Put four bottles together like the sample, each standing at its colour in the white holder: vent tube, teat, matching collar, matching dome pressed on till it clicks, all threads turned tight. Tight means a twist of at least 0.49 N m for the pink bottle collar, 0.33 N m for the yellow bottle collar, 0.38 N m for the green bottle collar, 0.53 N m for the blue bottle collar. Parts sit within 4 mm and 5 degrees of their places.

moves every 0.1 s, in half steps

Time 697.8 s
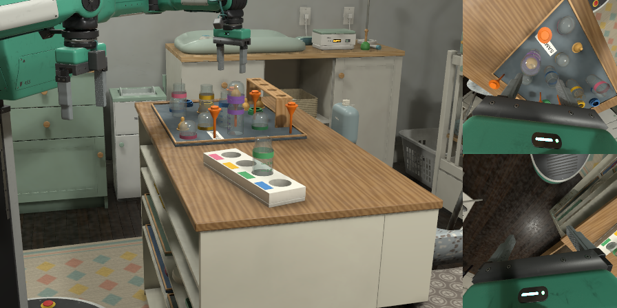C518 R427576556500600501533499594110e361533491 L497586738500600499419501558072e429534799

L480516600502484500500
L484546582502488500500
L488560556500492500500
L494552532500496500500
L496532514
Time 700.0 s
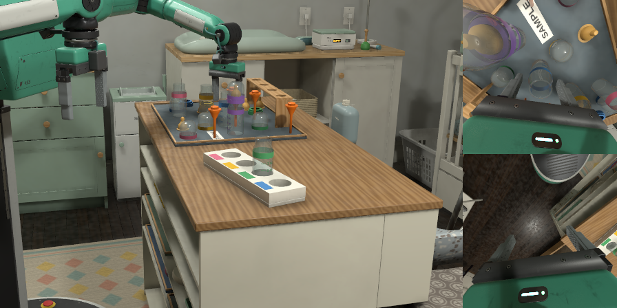C518 R427576556500600501533499594110e361533491 L494616752500600500414500551072e420534802

L498526500
hold
L498502498
hold
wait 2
L498498500
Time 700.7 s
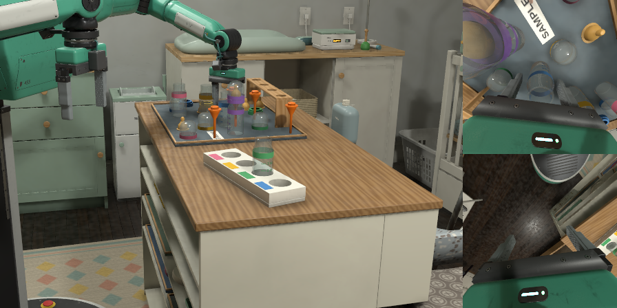C518 R427576556500600501533499594110e361533491 L494619752500600500414500551072e421534802

L498498500500500500474
hold
hold
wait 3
L498496500
L498494500
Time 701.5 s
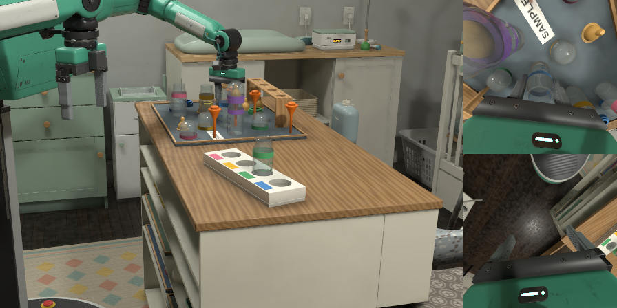C518 R427576556500600501533499594110e361533491 L494619752500600500414500551051e421534802

L498482498
L498466498
L498442494
L500414488500498500500
L500396480
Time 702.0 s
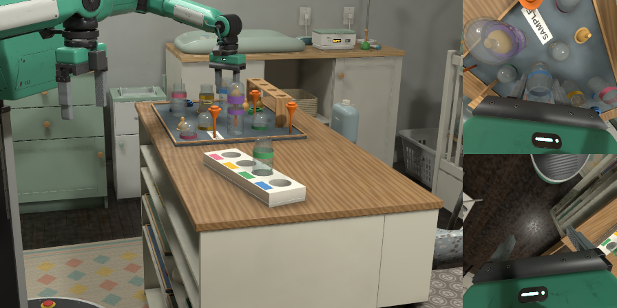C518 R427576556500600501533499594110e361533491 L494608751500600500414500551051e419534803

L502388474500498500500
L504388470
L504388468500498500500
L506398462500496500500
L510412448500496500500
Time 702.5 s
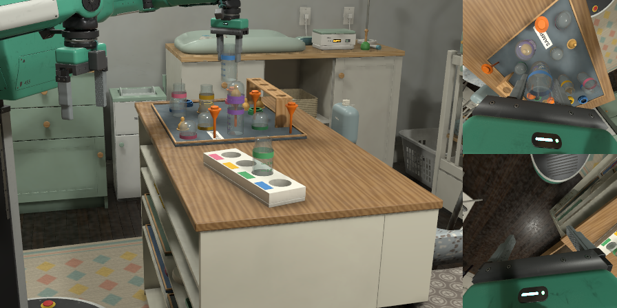C518 R427576556500600501533499594110e361533491 L496578742500600500413500549051e423534801

L514442426500496500500e570496470
L520476404500494500500
L522500390500494500500
L522508386500492500500
L522506388500492500500
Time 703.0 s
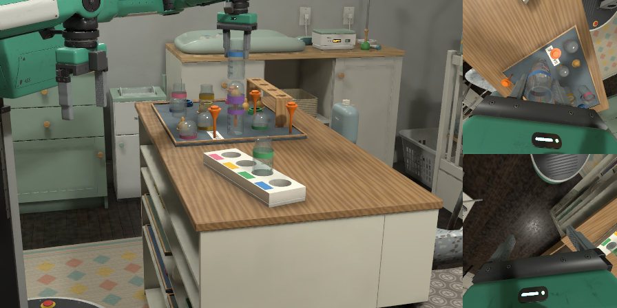C518 R427576556500600501533499594110e361532491 L502574716499600500410499544051e444535790

L522506388498492498500
L522508388498494498500
L522508388498494498500
L524508390500492500500
L522508390500492500500
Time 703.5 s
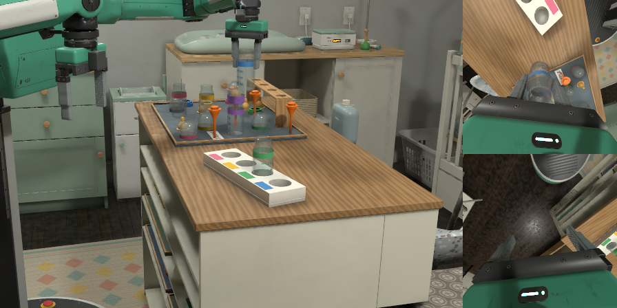C518 R427576556500600501533499594110e361532491 L509576687499600500407499537051e465538771

L522508388500494500500
L522506388498494498500
L522506390498494498500
L520508390498492498500
L522508390500492498500
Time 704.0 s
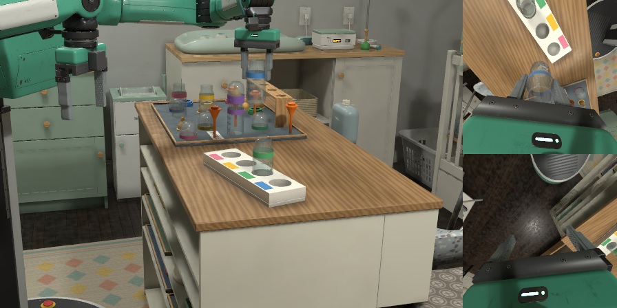C518 R427576556500600501533499594110e361532490 L515579658500600500405500531051e480540746

L522508390500494500500
L522506390500494500500
L522508392498492498500
L522508392498492498500
L522508392498494500500
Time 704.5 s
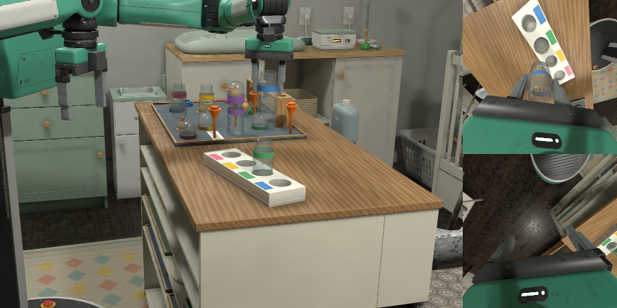C518 R427576555500600501533499594110e361532490 L522581629499600500403499525051e488540718

L522510392500494500500
L522520394500492498500
L520540406e494452400
L516566426498496498500
L516580450498494498500
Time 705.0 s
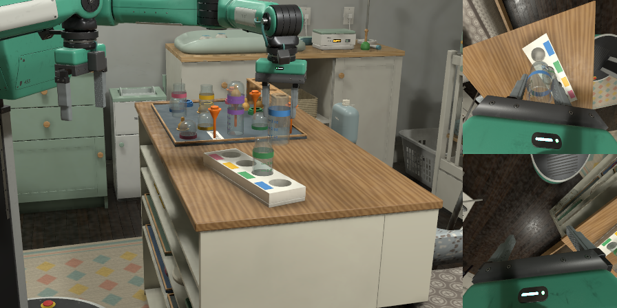C518 R427576555500600501534499594110e361532490 L527592604500600500402500520051e487535690

L508598466
L506586480
L502564492
L498534500
L498514504
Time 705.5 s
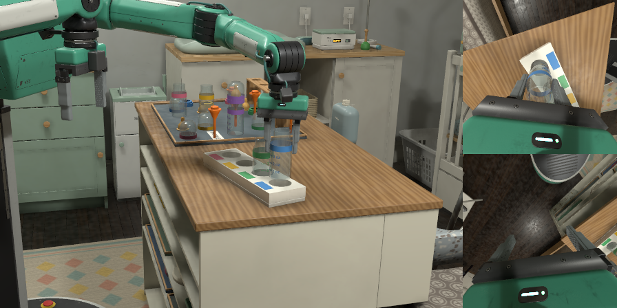C518 R427576555500600501533499594110e361532491 L528609599500600500402500519051e485545682

hold
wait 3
L498496504
L498496506
L498496506
hold
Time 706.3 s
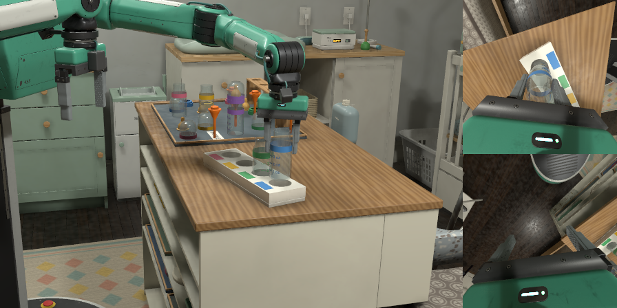C518 R427576555500600501533499594110e361532490 L528609600500600500402500519051e485545683

hold
L500508504
L500518504
L498524504
L498524504
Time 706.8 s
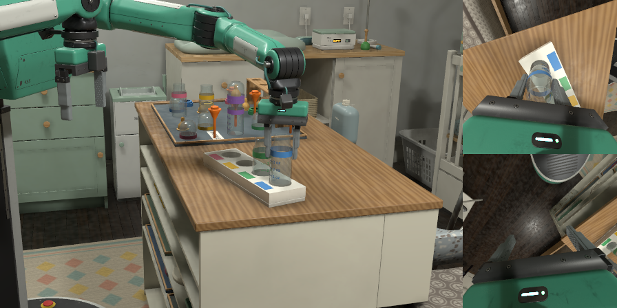C518 R427576555500600501533499594110e361532490 L528613600500600500402500519051e485546682

L498522504
L498522502
L498520502
L498518502
L498510502
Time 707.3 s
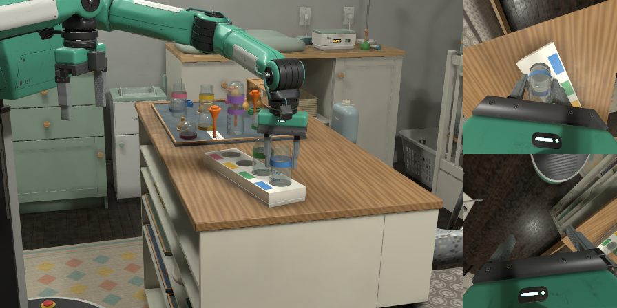C518 R427576555500600501533499594110e361532490 L528619600500600500402500519051e484550682

hold
hold
L498500504500500500521
hold
hold
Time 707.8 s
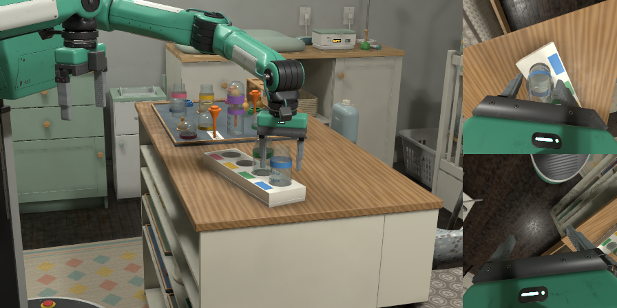C518 R427576555500600501533499594110e361532490 L528619600500600500402500519072e484550681

L498496502
L498484502
L498464502
L498438510
L494414520500498500500
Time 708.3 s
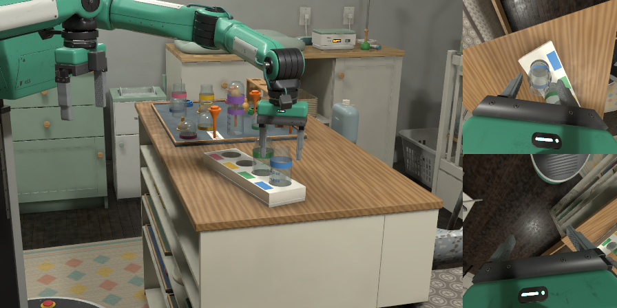C518 R427576555500600501533499594110e361532490 L528613600500600500402500519072e485547683

L488416546
L476446580498496500500
L470474608500494500500
L470486616500492502500
L468488616500494502500
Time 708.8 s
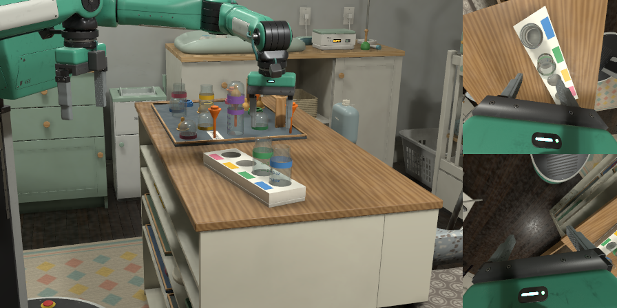C518 R427576556500600501533499594110e361532491 L522600623500600500401500514072e488540708

L466490614500494500500
L466488614500494500500
L466488614500494502500
L468488616502494502500
L468490616502492502500
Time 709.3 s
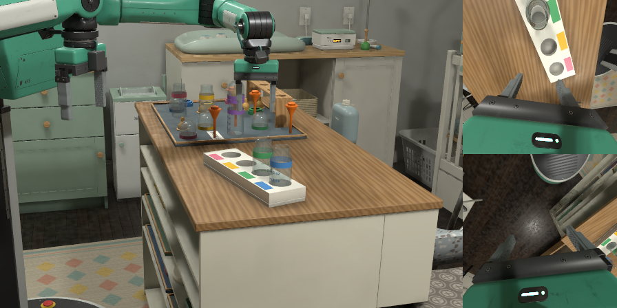C518 R427576556500600501533499594110e360532490 L513597652500600500400500509072e484539738

L466490614500494500500
L466490614500494500500e452488604
L466488614500494500500
L466488614502494502500
L466488614502494502500
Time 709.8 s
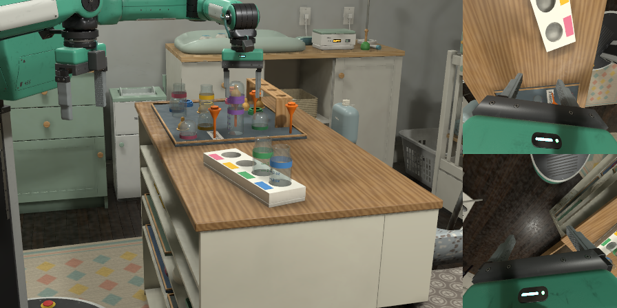C518 R427576556500600501533499594110e361533490 L505594682500600500400500503072e470537766

L468490614500494502500
L466488612500492500500
L466488612502494500500
L466488612502494500500
L466488612500494502500
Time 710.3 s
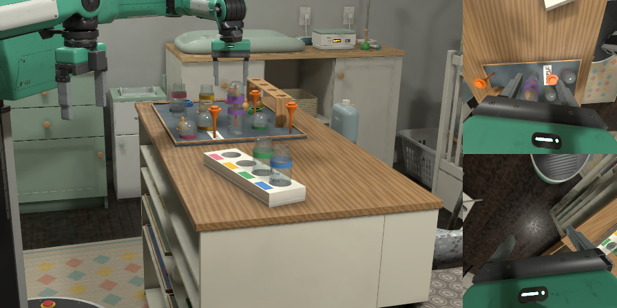C518 R427576556500600501533499594110e361533491 L497592708501600500400501498072e448536788

L466488612500494502500
L466490612502494500500
L466498612502494500500
L466506612502494500500
L466514610500492500500
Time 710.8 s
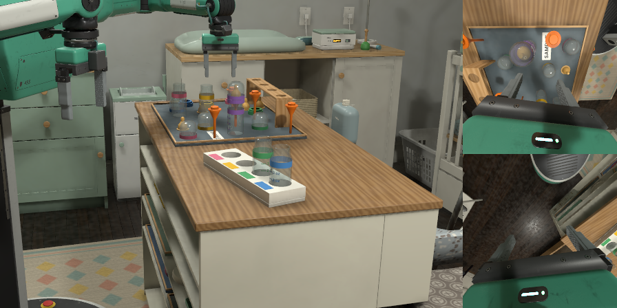C518 R427576556500600501533499594110e361533491 L488591740500600500400500492072e421534802

L466520610500492500500
Re502500498 L466524608500494502500e412498520
L466524608502494500500e420500514
L468524604502494500500e426498510
L468524602e434494506
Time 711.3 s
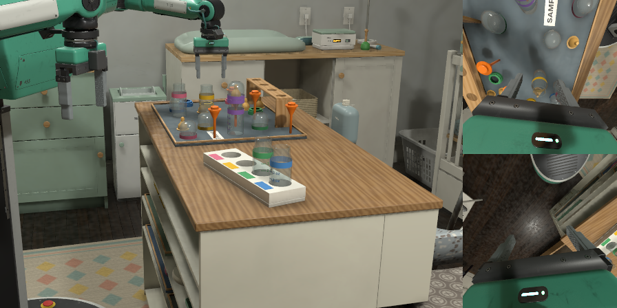C518 R427576556500600501533499594110e361533491 L480598768500600500401500486072e397533807

L472522586500496500500e444498504
L480514562500496500500
L488506536
L494502514
hold
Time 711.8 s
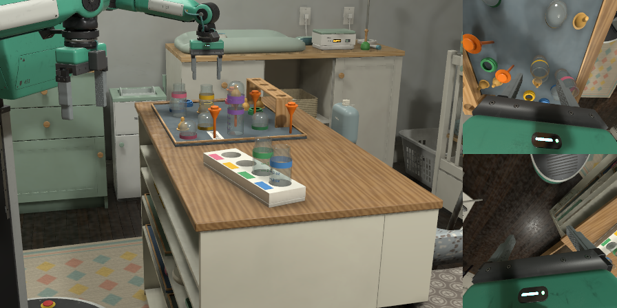C518 R427576556500600501533499594110e361533491 L477601780500600500401500484072e388532807

hold
hold
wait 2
L498498496
hold
hold
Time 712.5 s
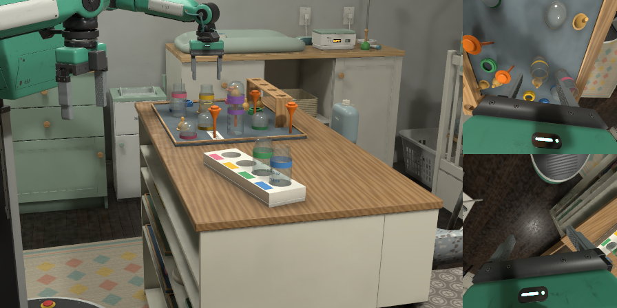C518 R427576556500600501533499594110e361533491 L477601780500600500401500484072e389532807

hold
L498514498
L498534500
L498554500
L498562500
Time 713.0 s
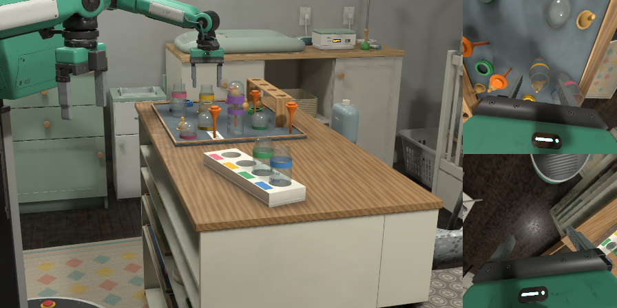C518 R427576556500600501533499594110e361533491 L477610780500600500401500484072e390532807

L498554498
L498540500e514508500
L496528500
L498520500
L498510500
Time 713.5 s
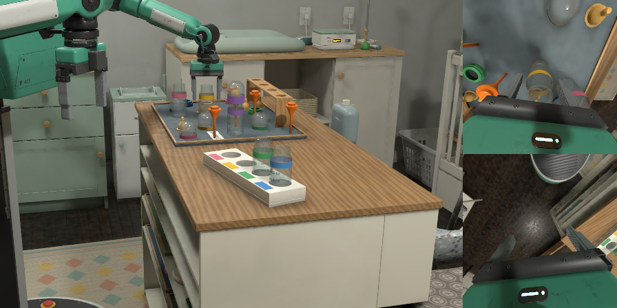C518 R427576556500600501533499594110e361533491 L477619780500600500401500484072e393532807

L498502498
hold
hold
L498498500500500500474
hold
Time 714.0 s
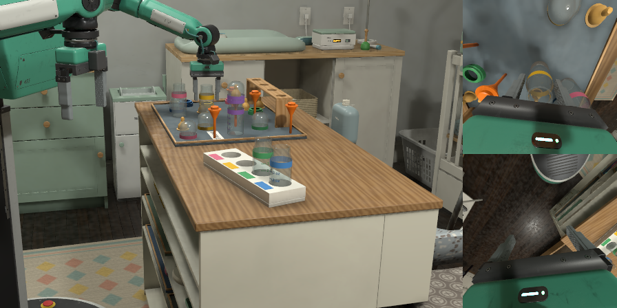C518 R427576556500600501533499594110e361533491 L477620780500600500401500484052e393532807

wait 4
L498496498
L498494498
L498490498
L498476498
L500460492
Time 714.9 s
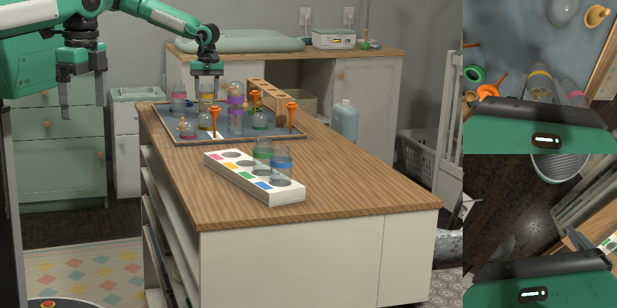C518 R427576556500600501533499594110e361533491 L477617780500600500401500484051e393532807

L504438470
L508424446
L514422426e530508498
L518430414e546510496
L518432408e556510494
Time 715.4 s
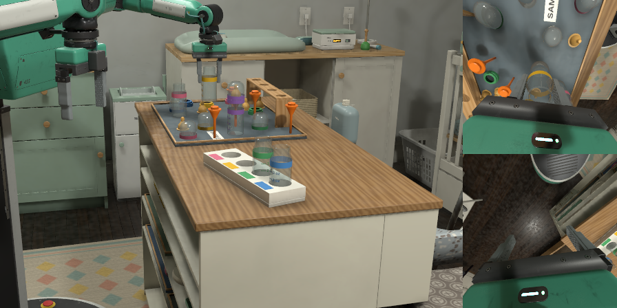C518 R427576556500600501533499594110e361533491 L480600765500600500401500484051e397533807

L518434410
L518434410500500498500
L518434408
L518434408
L518436408
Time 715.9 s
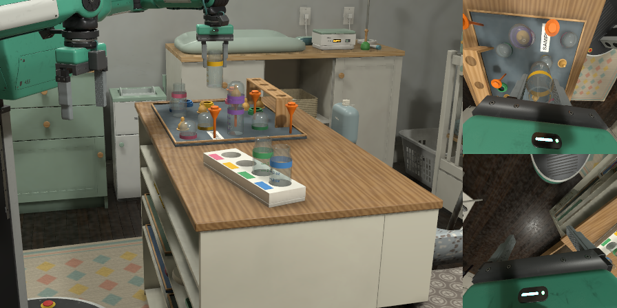C518 R427576556500600501533499594110e361533491 L485583742500600500401500484051e416534804

L518444406
L520458402
L520486398
L522512394e594494446
L522530394e588496444
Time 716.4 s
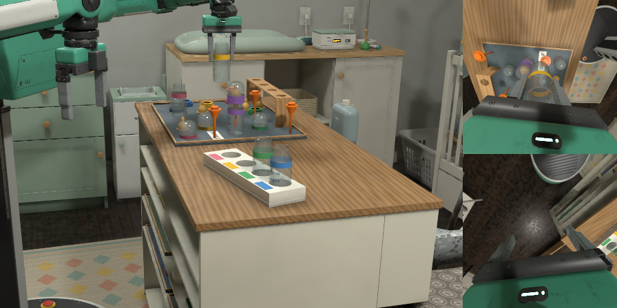C518 R427576556500600501533499594110e361533491 L491576716500600501401500484051e440533793

L522536396e588500438
L520540398
L520540398498500498500
L520540398
L520540398
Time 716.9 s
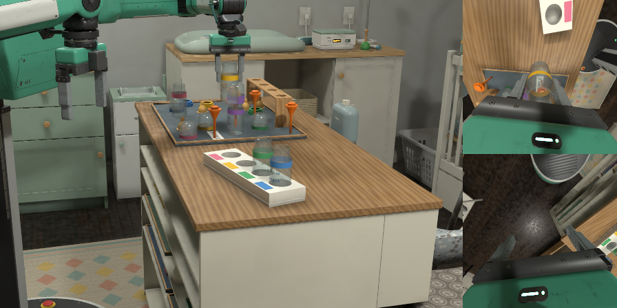C518 R427576556500600501533499594110e361533491 L497587689500600500401500484051e462535775

L520540398
L520540396e564516408
L520540398e558512406
L520540398
L520540400
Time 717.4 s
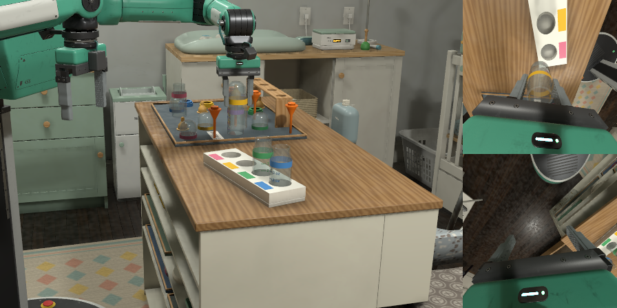C518 R427576556500600501533499594110e361533491 L503598662500600501401500484051e478539752

L520538400498500500500
L520538404
L518534410
L514524432
L508516456
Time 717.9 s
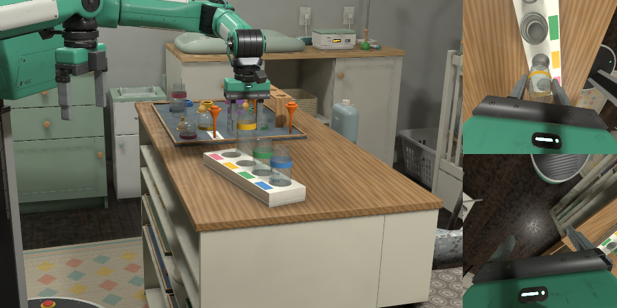C518 R427576555500600501533499594110e361533491 L508608638499600500401500484051e486545728

L504506482
hold
L500498504
hold
hold
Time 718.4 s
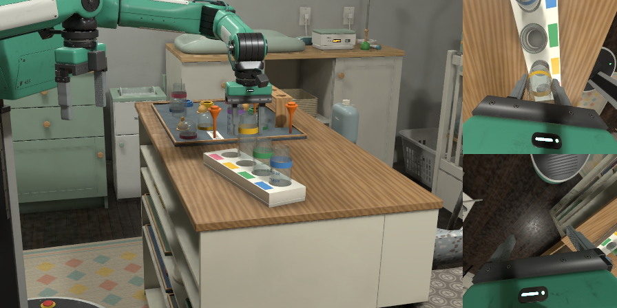C518 R427576555500600501533499594110e361533491 L509609635500600500401500484051e486546726

L498498502
L498498504
hold
L498498504
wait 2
L496510504
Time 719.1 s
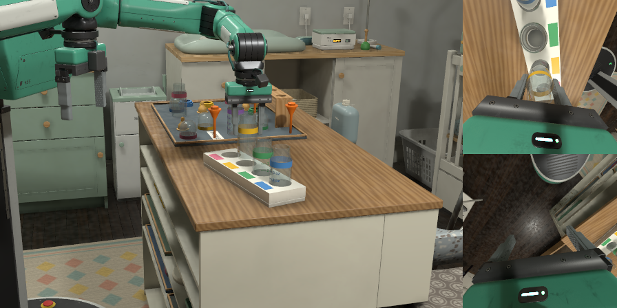C518 R427576555500600501533499594110e361533490 L509609636500600500401500484051e486546726

L494520504
L494526504
L496524502
L498524502
L498524502
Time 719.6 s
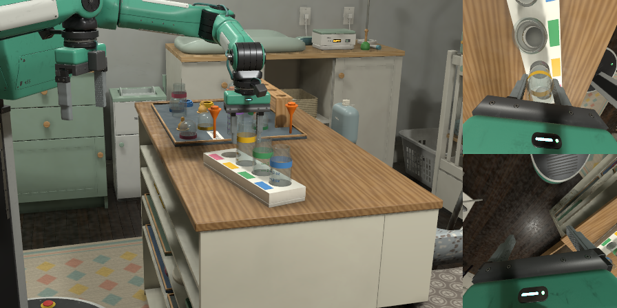C518 R427576555500600501533499594110e361533490 L508615636500600500401500484051e486549726

L498522502
L498520502
hold
L500502502
hold
hold
